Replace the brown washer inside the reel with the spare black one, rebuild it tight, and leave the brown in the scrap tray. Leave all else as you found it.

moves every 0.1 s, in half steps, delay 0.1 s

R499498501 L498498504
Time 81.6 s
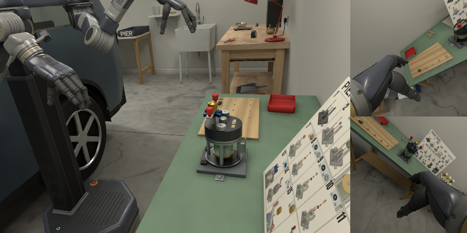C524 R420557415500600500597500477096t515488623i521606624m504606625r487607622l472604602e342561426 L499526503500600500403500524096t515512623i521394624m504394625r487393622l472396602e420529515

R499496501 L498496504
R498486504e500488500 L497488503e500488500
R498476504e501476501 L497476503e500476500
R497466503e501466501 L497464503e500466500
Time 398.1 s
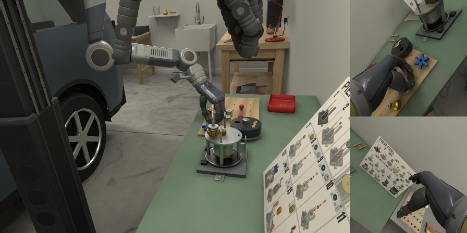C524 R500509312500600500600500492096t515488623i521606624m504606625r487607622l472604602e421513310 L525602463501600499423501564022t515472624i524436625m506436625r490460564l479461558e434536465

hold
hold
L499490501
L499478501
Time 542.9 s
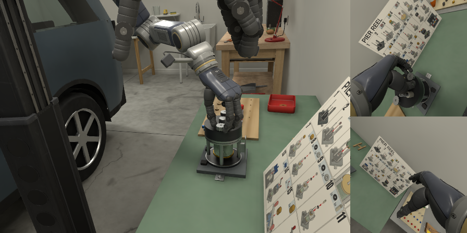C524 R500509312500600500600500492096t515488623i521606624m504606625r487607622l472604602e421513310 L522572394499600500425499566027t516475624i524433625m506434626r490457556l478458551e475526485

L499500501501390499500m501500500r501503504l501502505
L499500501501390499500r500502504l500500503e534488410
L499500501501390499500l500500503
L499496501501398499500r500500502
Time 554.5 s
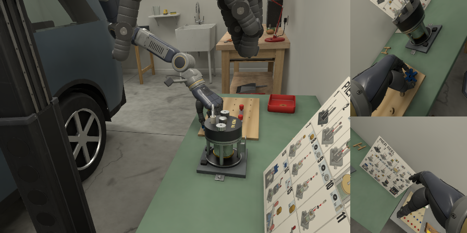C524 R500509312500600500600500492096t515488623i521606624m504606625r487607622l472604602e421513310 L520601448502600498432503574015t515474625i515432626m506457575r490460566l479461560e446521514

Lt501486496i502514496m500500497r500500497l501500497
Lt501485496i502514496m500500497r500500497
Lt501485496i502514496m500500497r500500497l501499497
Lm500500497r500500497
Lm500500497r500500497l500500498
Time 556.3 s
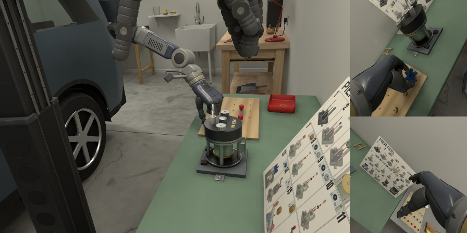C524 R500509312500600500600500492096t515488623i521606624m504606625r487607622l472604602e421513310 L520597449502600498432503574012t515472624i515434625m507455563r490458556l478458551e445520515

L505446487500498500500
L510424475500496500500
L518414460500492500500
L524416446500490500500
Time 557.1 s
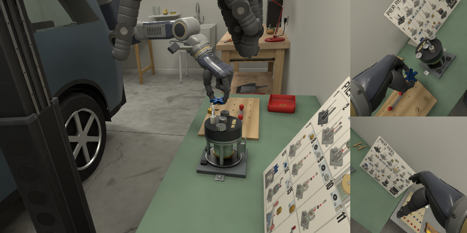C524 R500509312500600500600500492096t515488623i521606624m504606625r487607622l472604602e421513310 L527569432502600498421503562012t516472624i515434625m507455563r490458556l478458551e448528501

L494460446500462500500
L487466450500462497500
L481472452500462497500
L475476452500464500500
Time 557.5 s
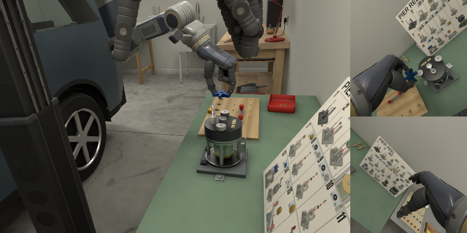C524 R500509312500600500600500492096t515488623i521606624m504606625r487607622l472604602e421513310 L527560419502600499407503537012t516471624i515434625m507455563r490458556l478458551e451534486

L471482453500464500500
L468490456500466500500
L473504465499472499500
L479514476499480499500
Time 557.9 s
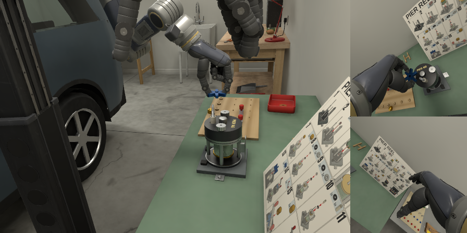C524 R500509312500600500600500492096t515488623i521606624m504606625r487607622l472604602e421513310 L521556409502600500401502511012t516471624i515434625m507455563r490458556l478458551e461533479

L488516489500488500500
L494510500
L497504503
hold
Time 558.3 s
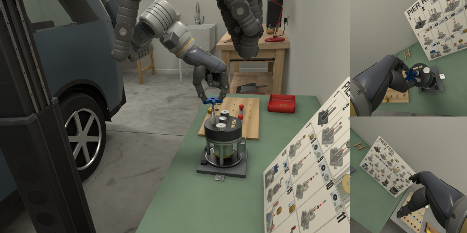C524 R500509312500600500600500492096t515488623i521606624m504606625r487607622l472604602e421513310 L519559406503600500400503500012t516471624i515435625m507455563r490458556l478458551e463532477

L499500501
hold
hold
L497502503
L496504504
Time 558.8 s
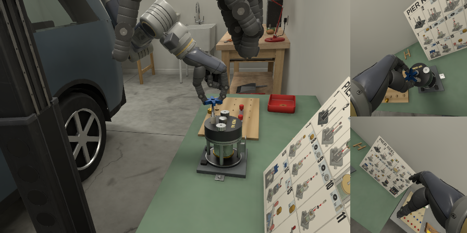C524 R500509312500600500600500492096t515488623i521606624m504606625r487607622l472604602e421513310 L519560406503600500400503501012t516471624i515435625m507455563r490458556l478458551e463532477

L496508504
L498510504t500488497r500499500
L498510504
L497510503
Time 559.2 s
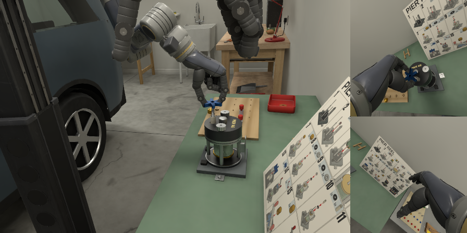C524 R500509312500600500600500492096t515488623i521606624m504606625r487607622l472604602e421513310 L519562406503600500400503501012t515471624i515435625m507455563r490457556l478458551e461533477

L499510501
L499510501e501500504
L497510503e498500504
L497510503e497500503
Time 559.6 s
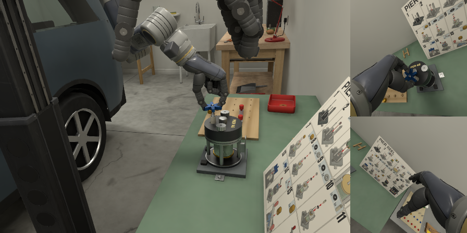C524 R500509312500600500600500492096t515488623i521606624m504606625r487607622l472604602e421513310 L518564406503600500400503501012t515471624i515435625m507455563r490457556l478458551e460533477

L497512503
L497512503
L497510503
L499506501
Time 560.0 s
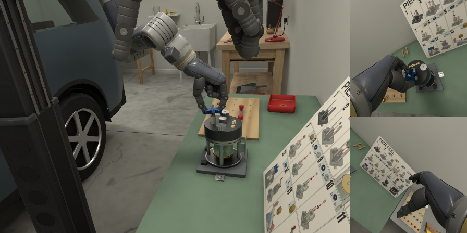C524 R500509312500600500600500492096t515488623i521606624m504606625r487607622l472604602e421513310 L518567406503600500400503501011t515471624i515435625m507455563r490457556l478458551e459533477

L499504501
hold
hold
L497500503500536500500
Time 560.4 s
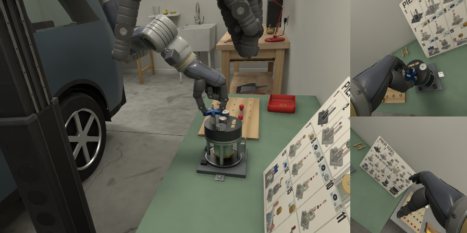C524 R500509312500600500600500492096t515488623i521606624m504606625r487607622l472604602e421513310 L519568406503600500400503501011t515471624i515435625m507455563r490457556l478458551e459534477

L497500503500572500500e443508527
L497498503500588500500e471498542
L497498503499596499500e529478571
L497500503497600500500
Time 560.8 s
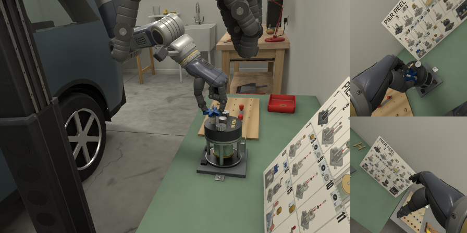C524 R500509312500600500600500492096t515488623i521606624m504606625r487607622l472604602e421513310 L519568406502600499414502550011t515471624i515435625m507455563r490457556l478458551e452534483

L497500503499598501500t502488497
L496500501501594501500
L496500501501592501500e603428533
L496500501500594500500
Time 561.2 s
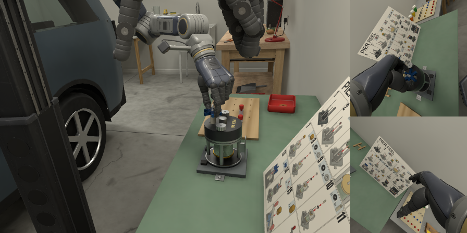C524 R501509312500600500600500492096t515488623i521606624m504606625r487607622l472604602e421513310 L519568406501600498469502595011t515471624i515435625m507455563r490457556l478458551e472521500

L497500503500598500500
L496500501499602501500
L497500500500602503500
L496498498499590501500
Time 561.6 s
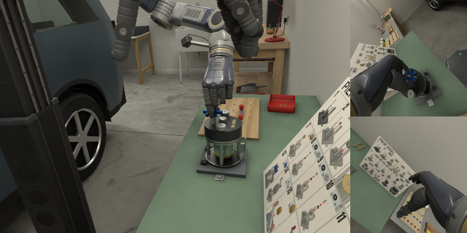C524 R500509312500600500600500492096t515488623i521606624m504606625r487607622l472604602e421513310 L519568406499600498548503587011t515471624i515434625m507455563r490457556l478458551e494508493

L494498500499552501500
L494498500500518500500
hold
L494498503
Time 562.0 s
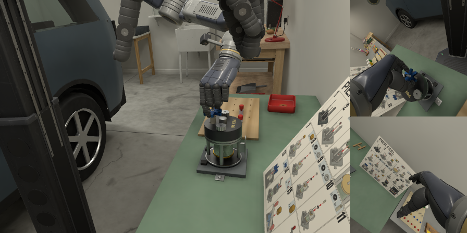C524 R500509312500600500600500492096t515488623i521606624m504606625r487607622l472604602e421513310 L519568406498600498567503574012t516471624i515435625m507455563r490457556l478458551e498505487

Lt500492498i501508498
Lt500498500i500502500
Lt500501500i500499500
L497498503t501502500i500497500
L500498506t501503500i500496500
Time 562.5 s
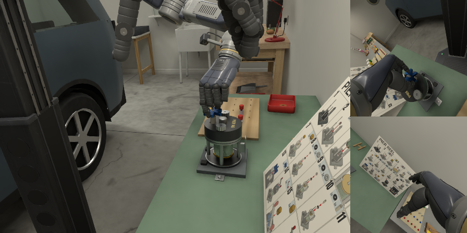C524 R500509312500600500600500492096t515488623i521606624m504606625r487607622l472604602e421513310 L519568406498600498567503574013t515473624i515434625m507455563r490457556l478458551e498505487

L502498509501500499500t501505500i500495500m500500501r500501501l500501501
L507498510503498497500t501515500i501485500m500501505r500502503l500502503
L508496512503500497500t500516500i501482500m500502507r500501503l501502505
L505496514t500511500i501484499m500502508r500501506l500501503
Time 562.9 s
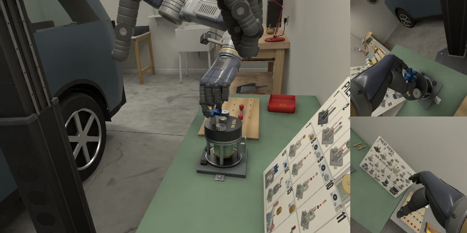C524 R500509312500600500600500492096t515488623i521606624m504606625r487607622l472604602e421513310 L520568407499600499567502574024t516480625i515426625m507455564r490458557l478459552e498505487

L496498522501500499500t500503500i500496500m500500506r500501505l501502503e498494518
L489500532i500503500m500500504r500500504l501502503
L494500538t500499500r500500502
L505500538i500506501r500500502
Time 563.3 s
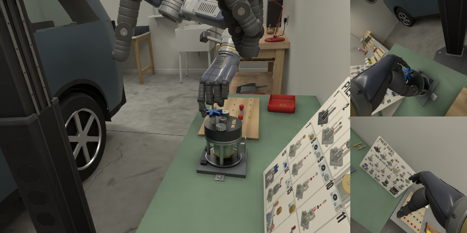C524 R500509312500600500600500492096t515488623i521606624m504606625r487607622l472604602e421513310 L520567411500600500567500574041t516490625i515412625m507457573r490459563l479461557e498504491

L520498534t499500500i500506501m500500501l500500501
L530498524i500506500r500500502
L535500512i500507500l500499501
L537500496
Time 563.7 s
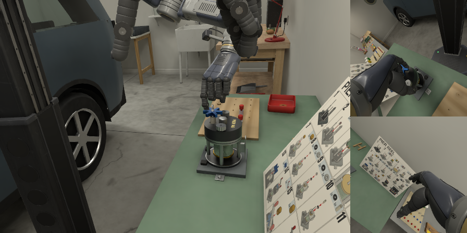C524 R500509312500600500600500492096t515488623i521606624m504606625r487607622l472604602e421513310 L523567418499600500567500574039t515490625i515415626m507457574r490459565l479462558e497504493

L531500483l500499501
L523498474i499502499r500501500
L510498467
L496498463i499498500e513492472
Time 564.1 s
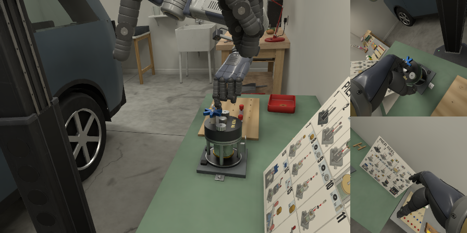C524 R501509312500600500600500492096t515488623i521606624m504606625r487607622l472604602e421513310 L530567415499600500567500574035t515489625i516422626m507457574r490459566l479461559e500502487

L483500467i499496500e506496483
L473500473i499494500e499502493
L465500486i499494500
L460500498i500493500
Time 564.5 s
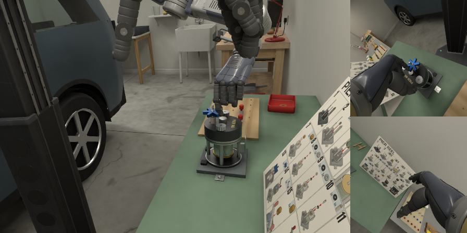C524 R500509312500600500600500492096t515488623i521606624m504606625r487607622l472604602e421513310 L528567408500600500567500574035t515489625i515422625m507457574r490460566l478461560e502501483

L460500512
L465498524i501495500
L477498534
L490500539
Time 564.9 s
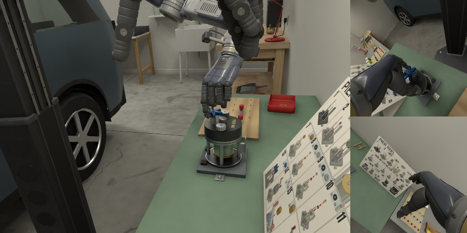C524 R500509312500600500600500492096t515488623i521606624m504606625r487607622l472604602e421513310 L520567409500600500567500574039t515489625i514415625m507457574r490460566l478461560e498504488

L504500540i501501501
L515500535i501503501
L527500527i501505501e510488502
L533500516i501507500e516484491
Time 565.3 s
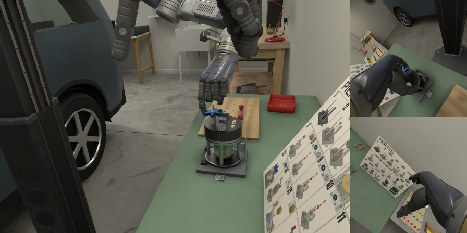C524 R500509312500600500600500492096t515488623i521606624m504606625r487607622l472604602e421513310 L521567416500600500567500574041t515490625i515411625m507457574r490460566l478461560e496505493

L538500500i500508500
L536498486i499507500
L528498474i499505500
L516498467
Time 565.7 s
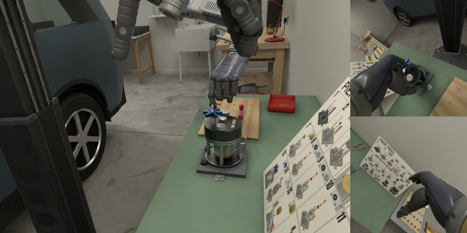C524 R500509313500600500600500492096t515488623i521606624m504606625r487607622l472604602e421513310 L528568417499600500567500574038t515490625i516418626m507457574r490460566l478461560e499502490

L500500465i499500499
L488498465499500499500i499497499
L474498472i499495500
L467500481i499494500
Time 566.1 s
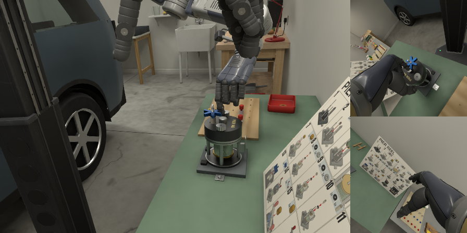C524 R500509312500600500600500492096t515488623i521606624m504606625r487607622l472604602e421513310 L530567410500600500567500574035t515489625i516423625m507457574r490460566l478461560e502502483

L462500494i499493500e494506514
L460500507i500494500e490504522
L465500521i500495500
L474500531
